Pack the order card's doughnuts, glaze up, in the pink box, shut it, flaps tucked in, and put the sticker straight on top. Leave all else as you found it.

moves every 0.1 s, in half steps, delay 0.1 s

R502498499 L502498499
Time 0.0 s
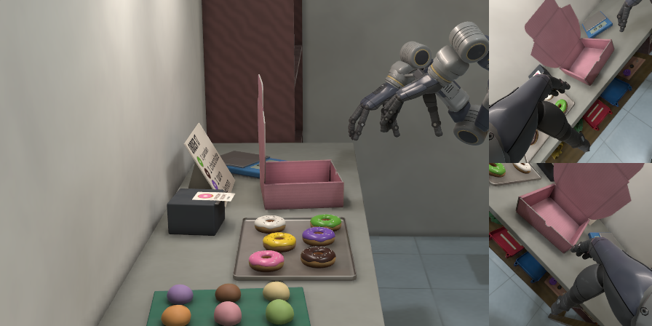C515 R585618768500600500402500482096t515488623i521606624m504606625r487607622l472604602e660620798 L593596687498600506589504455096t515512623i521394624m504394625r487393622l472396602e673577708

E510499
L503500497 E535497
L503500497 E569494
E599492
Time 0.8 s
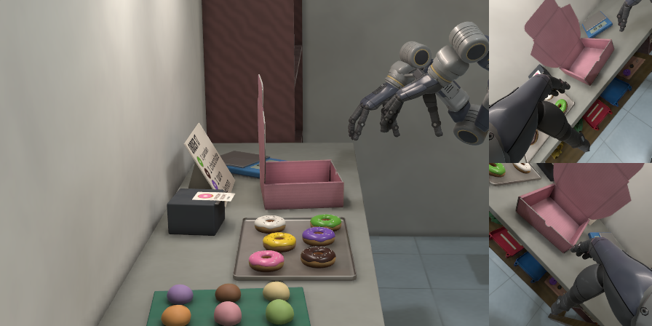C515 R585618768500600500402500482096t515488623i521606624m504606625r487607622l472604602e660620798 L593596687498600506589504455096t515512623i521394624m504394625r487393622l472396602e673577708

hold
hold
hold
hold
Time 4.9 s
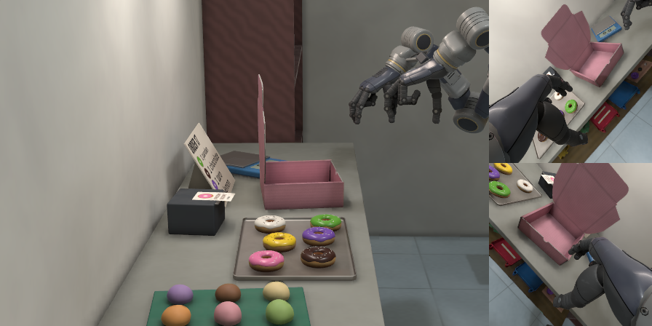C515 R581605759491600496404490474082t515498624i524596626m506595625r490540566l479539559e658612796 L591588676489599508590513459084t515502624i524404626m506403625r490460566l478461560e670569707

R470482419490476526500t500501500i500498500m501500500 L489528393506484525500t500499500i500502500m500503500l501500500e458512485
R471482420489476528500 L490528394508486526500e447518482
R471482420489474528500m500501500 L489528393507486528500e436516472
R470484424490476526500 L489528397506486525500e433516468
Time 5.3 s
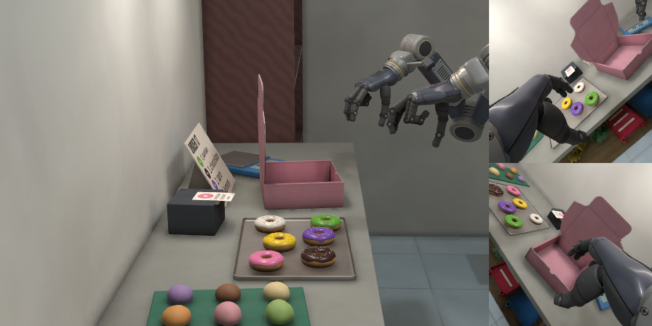C515 R574601741473595485415469458079t515500624i524594626m507594625r490540566l479539559e654617790 L587594653469594511590533471079t515500624i524406626m506406625r490460566l479461560e658573702

R472486429491478524500 L491526407505486522500e435512460
R480490444491484518500 L493520430503490517500
R488492464494490513500 L497510459502494510500
R497494483497494507500 L502502481
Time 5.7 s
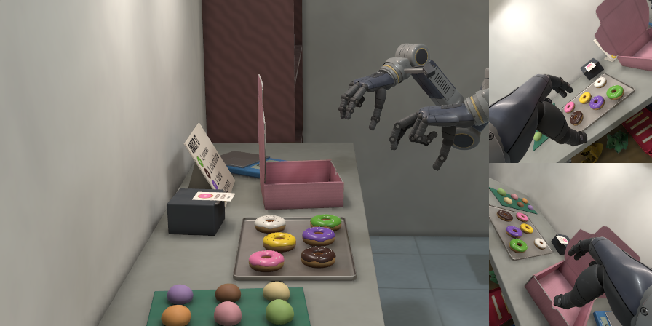C515 R568599729463590475426456450080t515499624i524594626m506594625r490540566l479539559e650621785 L584599638456589511587545479080t515501624i524406626m506406625r490460566l479461560e647575696

hold
R503498499
hold
L501500498
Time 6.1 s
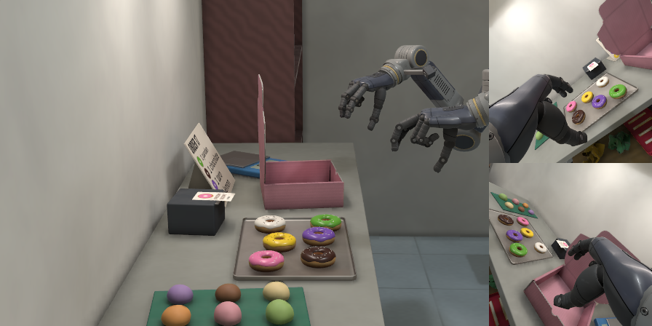C515 R568599729462589474427454450080t515499624i524594626m506594625r490540566l479539559e650621785 L585599637456589511587545479080t515501624i524406626m506406625r490460566l479461560e646575695

hold
hold
R504498497
hold
R504498497
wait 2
L504500497e499508497
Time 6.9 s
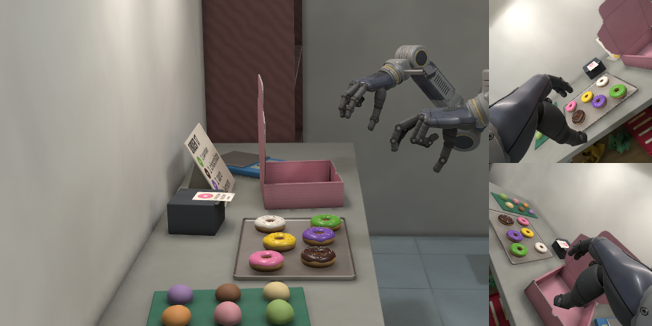C515 R568599728462589474427454450080t515499624i524594626m506594625r490540566l479539559e650621785 L585599637456589511587545479080t515501624i524406626m506406625r490460566l479461560e646575695

Le502546492
L502498496e502582481
Le505598471
L503500499502500501500e508598464
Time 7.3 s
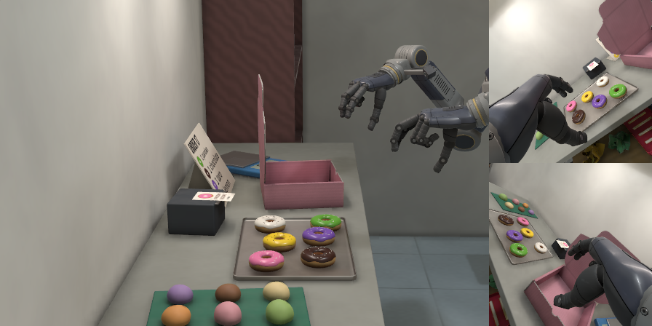C515 R568599728462589474427454450080t515499624i524594626m506594625r490540566l479539559e651621785 L585599637456589510587545479080t515501624i524406626m506406625r490460566l479461560e647590691

L503500499e510592456
Le510586450
Le512580446
Le514574442
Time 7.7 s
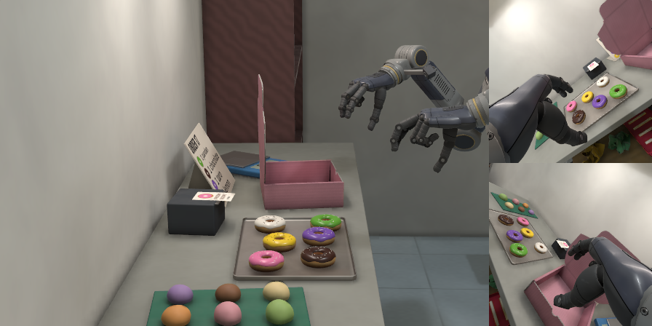C515 R568599728462589474427454450080t515499624i524594626m506594625r490540566l479539559e651621785 L585599637456589511587545479080t515501624i524406626m506406625r490460566l479461560e649609680

Le514566438
Le515560436
Le514554433
Le514548433
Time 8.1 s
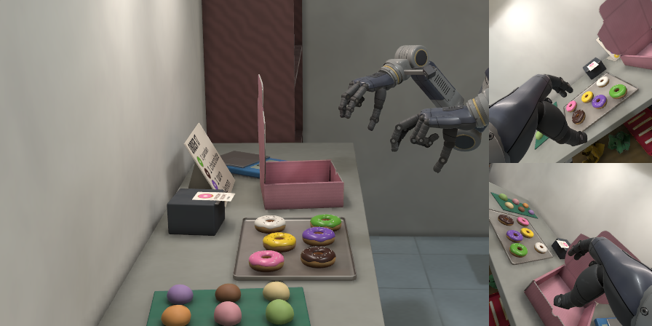C515 R568599728462589474427454450080t515499624i524594626m506594625r490540566l479539559e651621785 L585599637456589511587545479080t515501624i524406626m506406625r490460566l479461560e651620670

Le515540434
Le515534436
Le514528438
Le515524441
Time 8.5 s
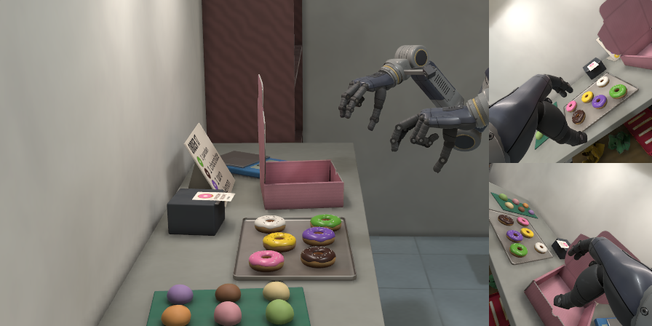C515 R568599728462589474427454450080t515499624i524594626m506594625r490540566l479539559e651621785 L585599637456589511587545479080t515501624i524406626m506406625r490460566l479461560e655630652

Le513520444
Le512516446
Le511512448
Le512510451
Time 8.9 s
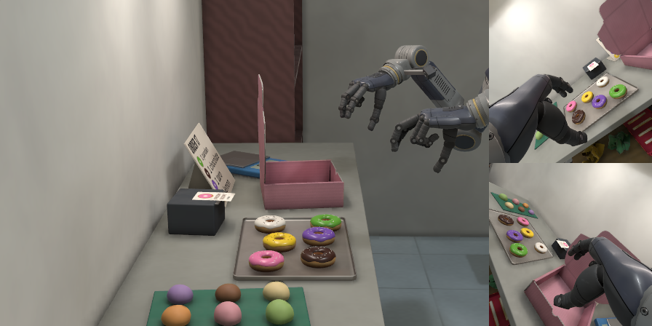C515 R568599728462589474427454450080t515499624i524594626m506594625r490540566l479539559e651621785 L585599637456589511587545479080t515501624i524406626m506406625r490460566l479461560e657633643

R503498499 Le512508451
Le510506456
hold
hold
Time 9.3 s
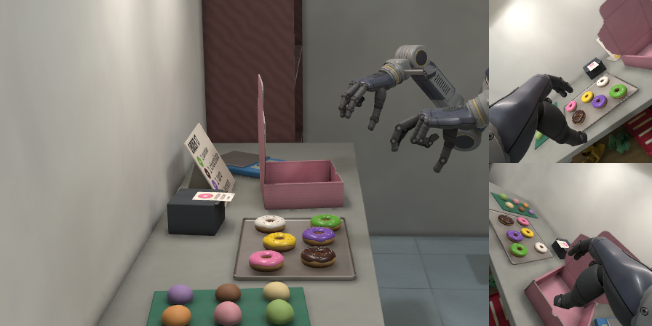C515 R568599728462589474427454450080t515499624i524594626m506594625r490540566l479539559e651621785 L585599637456589511587545479080t515501624i524406626m506406625r490460566l479461560e660635632

hold
B501497499
B505488494
B511474486
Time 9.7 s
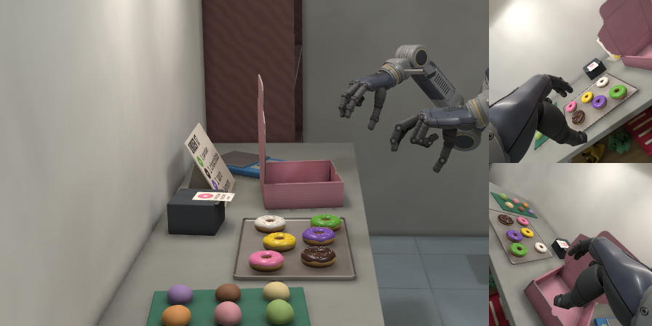C515 R568598729462589475427454450080t515499624i524594626m506594625r490540566l479539559e651621785 L584599638456589511586546479080t515501624i524406626m506406625r490460566l479461560e659635632

B516461479
B520452475
B521448473
B521448473
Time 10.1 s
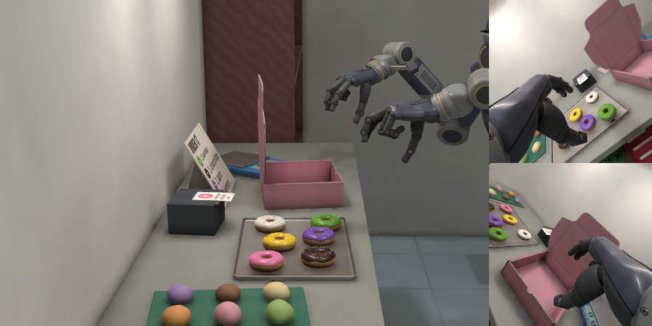C515 R559599759461589477423455456080t515499624i524594626m506594625r490540566l479539559e646621808 L568599667457589514585545472080t515501624i524406626m506406625r490460566l479461560e643635655

B519452475
B516461479
B511473485
B505487493
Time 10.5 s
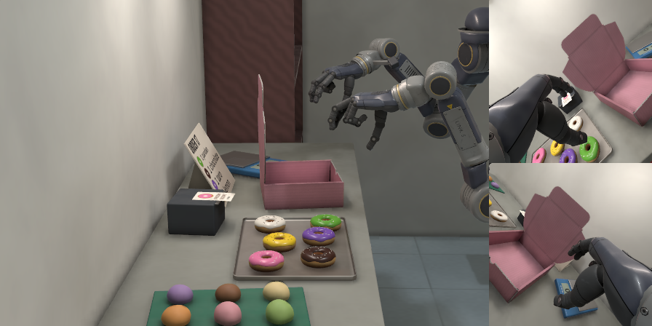C515 R554599785459589480420454461080t515499624i524594626m506594625r490540566l479539559e644621828 L557599692458589517583545467080t515501624i524406626m506406625r490460566l479461560e631635675

hold
hold
hold
hold
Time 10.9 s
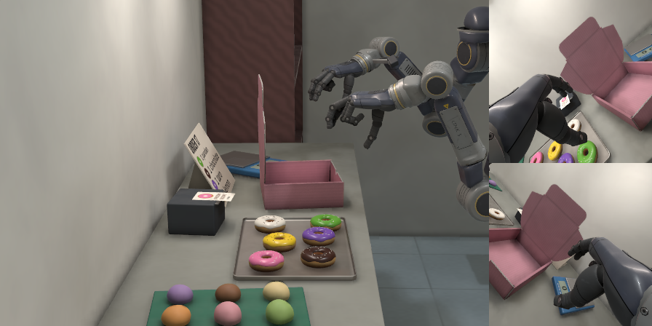C515 R554598783459589480420454460080t515499624i524594626m506594625r490540566l479539559e644621828 L558599691458589518583546467080t515501624i524406626m506406625r490460566l479461560e631635676

hold
hold
hold
hold
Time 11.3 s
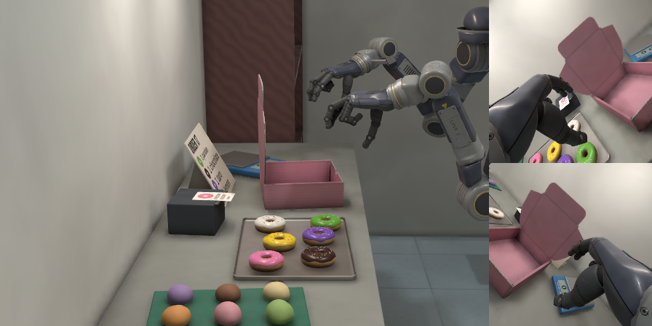C515 R554599785459589480420454461080t515499624i524594626m506594625r490540566l479539559e644621828 L557599692458589517583545467080t515501624i524406626m506406625r490460566l479461560e630635676

L496508486496500499500t500502500i500498500m500498500
L487520473490502497500
L475538453481502492500t500501500i500499500
L468550434476502491500
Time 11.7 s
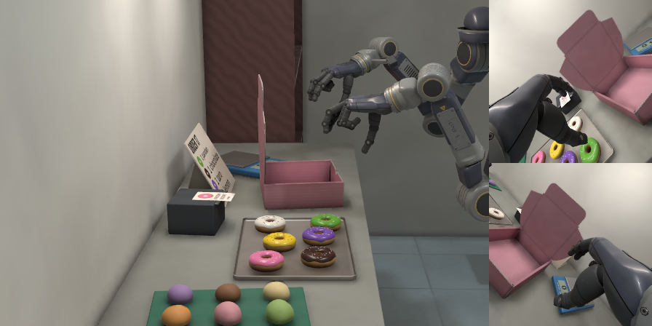C515 R554599785459589480420454461080t515499624i524594626m506594625r490540566l479539559e644621828 L555602688460591513583542464083t515502624i524404626m506404625r490460566l479461560e630635675

L464558424472504489500
L461560423470504489500
L461560423470504489500
L462560424470504489500
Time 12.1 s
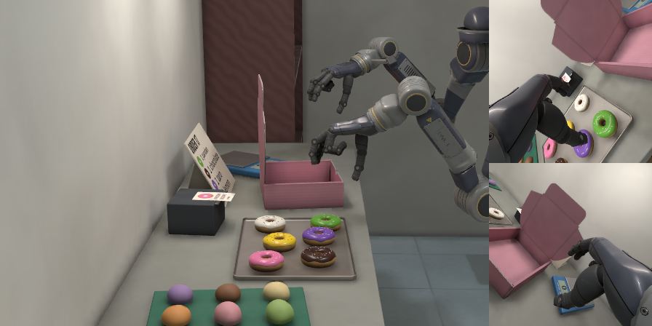C515 R554599784459589480420454461080t515499624i524594626m506594625r490540566l479539559e644621828 L545617669469595491585523453083t515502624i524404626m506404625r490460566l479461560e628633670

L462560424470504489500
L463556428472502489500
L471544443480502492500
L482530461485502495500
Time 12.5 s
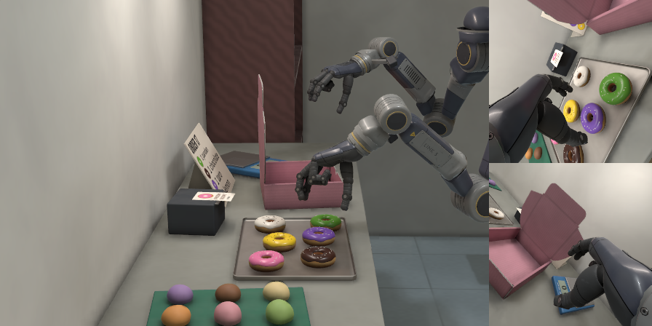C515 R554599784459589480420454461080t515499624i524594626m506594625r490540566l479539559e644621828 L537629653477594473585506448083t515502624i524404626m506404625r490460566l479461560e625632666

L493514481
L499504496
hold
hold
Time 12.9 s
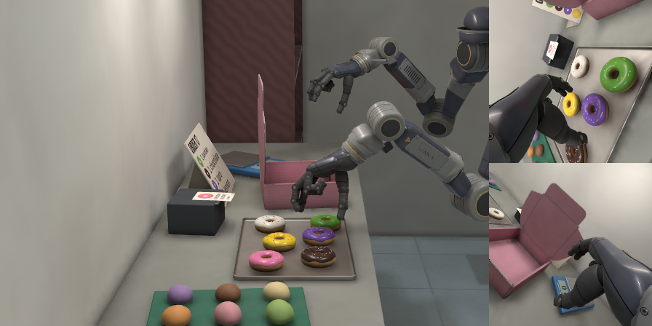C515 R554599784459589480420454461080t515499624i524594626m506594625r490540566l479539559e644621828 L536631651477593470585504447083t515502624i524404626m506404625r490460566l479461560e625632666

hold
hold
L502498501
L502496501
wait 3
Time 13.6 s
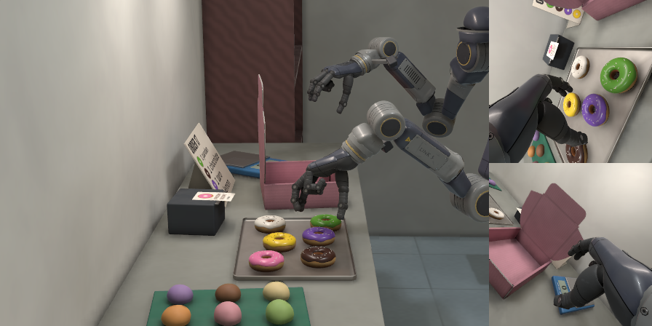C515 R554599784459589480420454461080t515499624i524594626m506594625r490540566l479539559e644621828 L536631651477593470585504447083t515502624i524404626m506404625r490460566l479461560e625631666

L501510502
L501522502
L501540504498500499500
L501550504t500496500i500503500m500504500
L501550502t500495500i500504500m500505500
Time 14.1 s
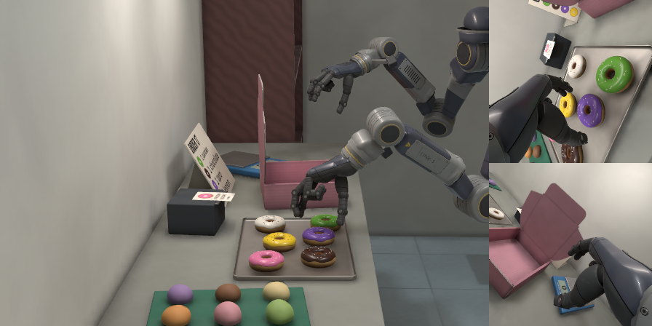C515 R554599784459589480420454461080t515499624i524594626m506594625r490540566l479539559e644621828 L536636651478593470585503447083t515502624i524404626m506404625r490460566l479461560e628633667

L502542501t500491500i500508500m500509500
L502528501t500488500i500511500m500512500
L502514501t500489500i500511500m500511500
Lt500498500i500499500m501500500
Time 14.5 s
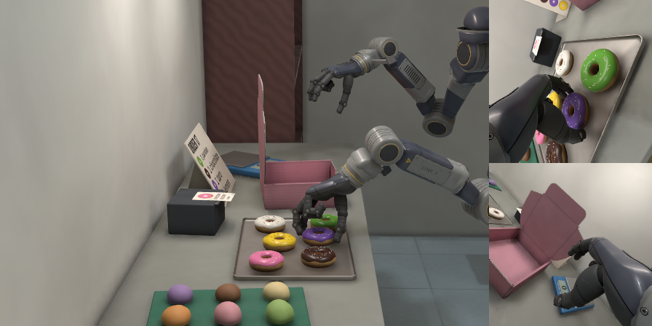C515 R554599784459589480420454461080t515499624i524594626m506594625r490540566l479539559e644621828 L536646652478593469585503447065t515493624i524413626m506414625r490460566l479461560e633635668

Lt501494500i499499500m500499499r500500498l500500498
Lr500500497
L501500498t501493500i500504500m500503500l500500497
Lt501495500i500505500m500505500r500500497l501500497
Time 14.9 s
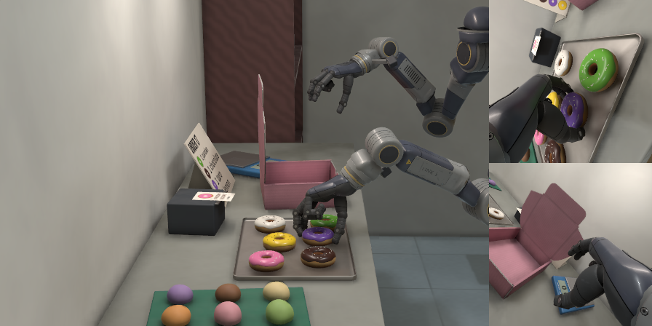C515 R554599784459589480420454461080t515499624i524594626m506594625r490540566l479539559e644621828 L536646652478593469585503447064t515491624i523412626m506413625r490460563l479461558e633635668

Lr500500497
Lt500494500l501499498
L502494499r500499497l500499498
L502482499
L501458498
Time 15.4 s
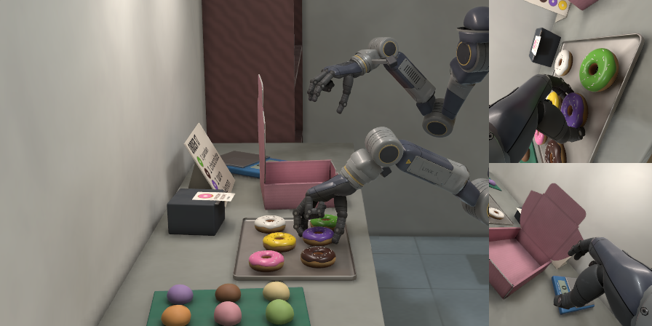C515 R554599784459589480420454461080t515499624i524594626m506594625r490540566l479539559e644621828 L536644652478593469585503447062t515491624i524414626m506415625r490459559l479460554e632635668

L500438500
L502434501r500499499l500499499
L502440499
L502464499
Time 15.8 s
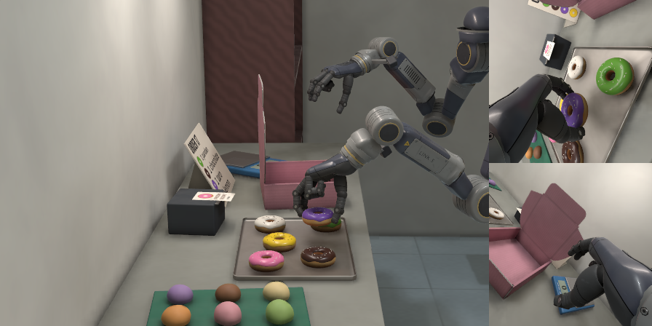C515 R554599785459589480420454461080t515499624i524594626m506594625r490540566l479539559e644621828 L536631652478592469585503447062t515491624i524414626m506415625r490458558l478459553e625631666

L502484499
hold
hold
hold
L499496516
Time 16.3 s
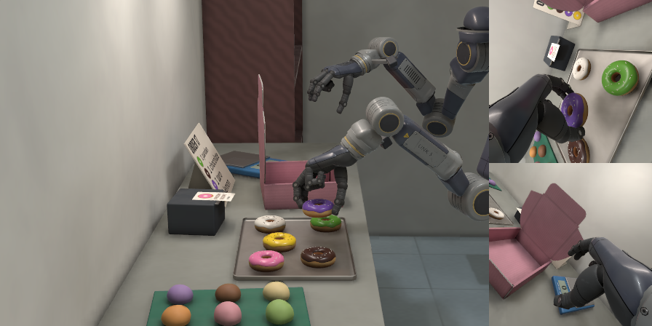C515 R554599784459589480420454461080t515499624i524594626m506594625r490540566l479539559e644621828 L536629652478593469585503447061t515491624i524414626m506415625r490458558l478459553e624631666

L497494537
L493490565
L490488589
L490486603500502500500
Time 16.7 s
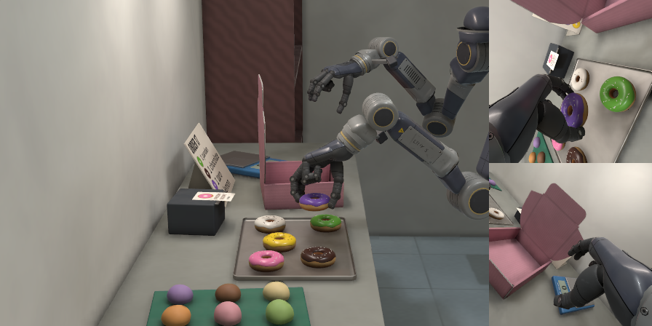C515 R554599784459589480420454461080t515499624i524594626m506594625r490540566l479539559e644621828 L534628665478593469585503447061t515491624i524414626m506415625r490458558l478459553e623631669

L489484605
L489484605
L489484605
L489486605
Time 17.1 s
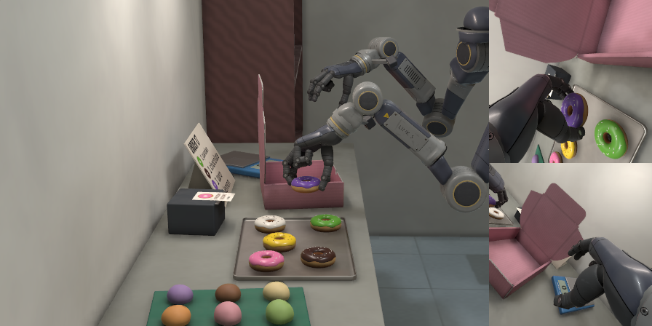C515 R554599785459589480420454461080t515499624i524594626m506594625r490540566l479539559e644621828 L531624689478593469585503447061t515491624i524414626m506415625r490458558l478459553e619628676

L489488605
L489492605502502501500
L489496605
L489498605
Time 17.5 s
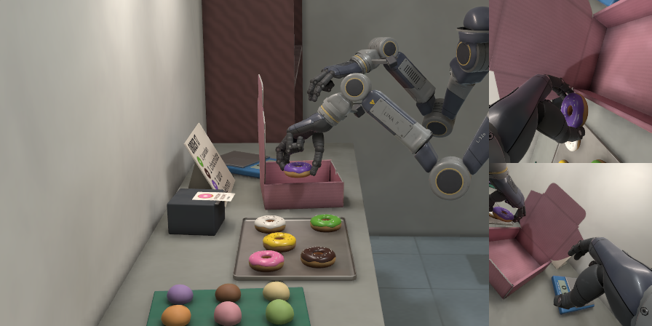C515 R554599785459589480420454461080t515499624i524594626m506594625r490540566l479539559e644621828 L529623709478593470584503446061t515491624i524414626m506415625r490458558l478459553e615625682

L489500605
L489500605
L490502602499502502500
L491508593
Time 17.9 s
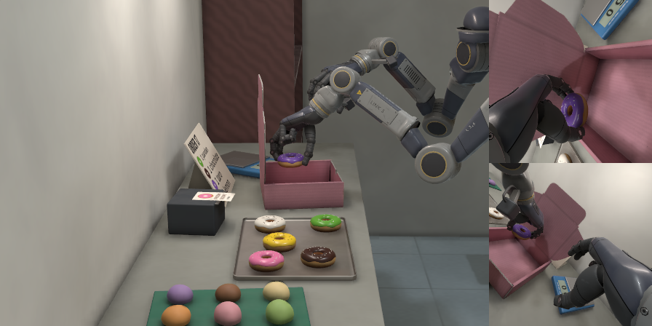C515 R554599785459589480420454461080t515499624i524594626m506594625r490540566l479539559e644621828 L525623736477592469584502446061t515491624i524414626m506415625r490458558l478459553e609616695

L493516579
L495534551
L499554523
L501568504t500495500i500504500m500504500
